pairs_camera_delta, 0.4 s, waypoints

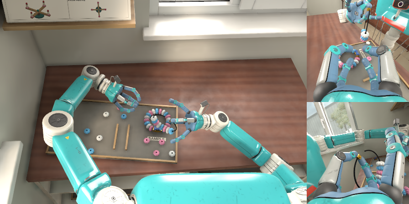R 69 70 1028, -90 -5 -44, -44 15 88, 6, tips 0 -9 123, 75 0 122, 0 10 123, -75 0 122. L -73 9 1117, 85 52 4, -6 18 -98, 32, tips 0 23 123, 23 0 123, 0 -23 123, -23 0 123. Base. Camera 1080, 4 -57 -82

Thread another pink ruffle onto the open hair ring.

R: position x=+0 y=+0 z=+0 grip=-6 thumb thumb_x=+0 thumb_y=+6 thumb_z=-3 index index_x=-1 index_y=+0 index_z=+0 middle middle_x=+0 middle_y=-9 middle_z=-5 ring ring_x=+0 ring_y=+0 ring_z=+0 | L: position x=-35 y=-8 z=+57 rotation rx=+9.0 ry=-29.0 rz=+11.6 grip=-1 index index_x=-1 index_y=+0 index_z=+0 middle middle_x=+0 middle_y=+0 middle_z=+0 ring ring_x=+0 ring_y=+0 ring_z=+0 | base forward=+0 left=+0 turn_left=+0.0
